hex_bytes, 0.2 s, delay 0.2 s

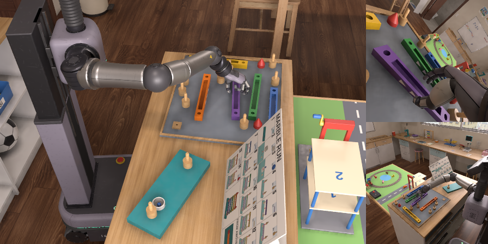R 172 1097 1248, 0 100 0, 99 0 -11, 43, tips 13 12 104, 20 67 106, 5 67 105, -9 34 56. Base. Camera 1961, -2 71 70, 100 3 0

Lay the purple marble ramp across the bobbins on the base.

800800800800800800766800800800800800800800800800800800800800800800
